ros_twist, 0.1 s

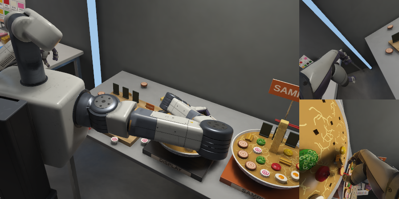R 384 -541 136, -20 -68 -71, 95 -30 1, 25, tips 15 19 124, 15 75 125, 7 44 74, -10 40 66, -21 39 59. L 579 327 228, 20 -2 -98, -97 9 -21, 47, tips 15 -16 124, 23 -77 125, 6 -78 125, -10 -40 66, -21 -39 59. Base. Camera -545 -528 888, 80 21 -56, 28 -96 3

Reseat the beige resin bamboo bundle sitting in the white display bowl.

right_twist: {linear: {x: 0.000, y: 0.000, z: 0.000}, angular: {x: 0.00, y: 0.00, z: 0.00}}
right_gripper: {position: 0.028}
right_thumb: {thumb_x: 0.000, thumb_y: 0.000, thumb_z: 0.000}
right_index: {index_x: 0.000, index_y: 0.000, index_z: 0.000}
right_middle: {middle_x: 0.000, middle_y: 0.000, middle_z: 0.000}
right_ring: {ring_x: 0.000, ring_y: 0.000, ring_z: 0.000}
right_little: {little_x: 0.000, little_y: 0.000, little_z: 0.000}
left_twist: {linear: {x: 0.000, y: 0.000, z: 0.000}, angular: {x: 0.00, y: 0.00, z: 0.00}}
left_gripper: {position: 0.047}
left_thumb: {thumb_x: 0.000, thumb_y: 0.000, thumb_z: 0.000}
left_index: {index_x: 0.000, index_y: 0.000, index_z: 0.000}
left_middle: {middle_x: 0.000, middle_y: 0.000, middle_z: 0.000}
left_ring: {ring_x: 0.000, ring_y: 0.000, ring_z: 0.000}
left_little: {little_x: 0.000, little_y: 0.000, little_z: 0.000}
cmd_vel: {linear: {x: 0.000, y: 0.000}, angular: {z: 0.00}}
